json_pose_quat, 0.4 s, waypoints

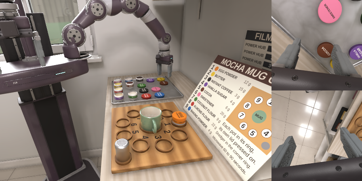R 344 -59 330, 0 0 -100, 0 100 0, 94. L 213 663 100, 0 5 -100, -99 -16 -1, 65. Base. Camera 893 -67 436, -74 54 -41, 61 79 -5
{"right": {"position": [0.344, -0.059, 0.330], "rotation": [0.001, 0.000, -1.000, 0.000], "gripper": 0.094}, "left": {"position": [0.213, 0.663, 0.100], "rotation": [0.018, -0.763, 0.646, 0.013], "gripper": 0.065}, "base": [0.000, 0.000, 0.000]}

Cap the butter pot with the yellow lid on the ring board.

{"right": {"rotation": [0.000, 0.000, -1.000, 0.000]}, "left": {"position": [0.104, 0.747, 0.088], "rotation": [0.023, -0.788, 0.615, 0.024]}}
